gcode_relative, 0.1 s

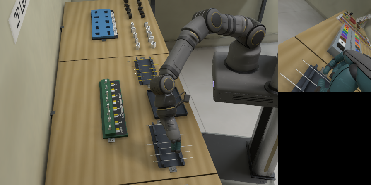R 315 513 845, -11 -4 -99, -26 97 -1, 6, tips 14 26 90, 15 52 92, 6 37 62. Base. Camera 323 1222 1647, 12 -77 -63, -99 -16 0

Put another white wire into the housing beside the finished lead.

G91 G1 X0.0 Y0.3 Z-0.1 A0.2 B0.0 C0.0 S6.3
